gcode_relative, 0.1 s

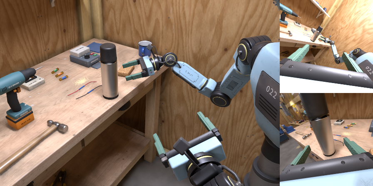R 448 -530 124, 97 -4 -23, -4 -100 0, 110. L 418 87 300, 2 -100 -7, -92 -4 40, 110. Camera 617 541 728, -18 -81 -56, -98 21 1

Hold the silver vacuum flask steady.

T1 G91 G1 X16.3 Y0.0 Z-1.6 A0.0 B0.0 C0.0 S102.0
